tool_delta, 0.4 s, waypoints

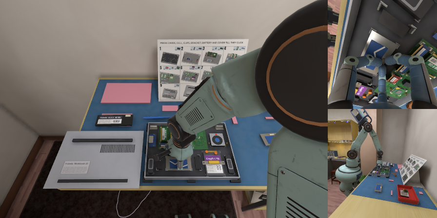R 59 635 244, 1 100 0, 1 0 100, 10, tips 0 -10 131, 14 7 132, -12 7 132. Base. Head 0 52. Camera 648, 0 79 62, 100 0 0

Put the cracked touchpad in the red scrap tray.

R501500485500500500490t500509494i485491488m516491488 B500500500
